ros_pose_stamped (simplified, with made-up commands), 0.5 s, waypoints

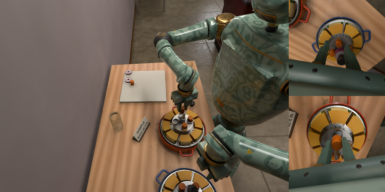R 359 -10 172, 0 -1 -100, -100 -4 0, 24. L 420 302 226, 0 0 -100, -3 100 0, 36. Base. Camera 648 454 867, -15 -65 -75, -95 30 -7
right_pose: {position: {x: 0.3591, y: -0.0099, z: 0.1715}, orientation: {x: 0.721, y: -0.693, z: 0.004, w: 0.001}}
right_gripper: {position: 0.0241}
left_pose: {position: {x: 0.4205, y: 0.3017, z: 0.2264}, orientation: {x: 0.014, y: -1.000, z: 0.002, w: 0.001}}
left_gripper: {position: 0.0356}
base: {forward: 0.0000, left: 0.0000, turn_left: 0.000}

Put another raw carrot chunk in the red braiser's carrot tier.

right_pose: {position: {x: 0.3582, y: -0.0093, z: 0.1503}, orientation: {x: 0.721, y: -0.693, z: 0.001, w: 0.001}}
right_gripper: {position: 0.0213}
left_pose: {position: {x: 0.4206, y: 0.3013, z: 0.2265}, orientation: {x: 0.014, y: -1.000, z: 0.002, w: 0.001}}
base: {forward: 0.0001, left: -0.0001, turn_left: 0.000}
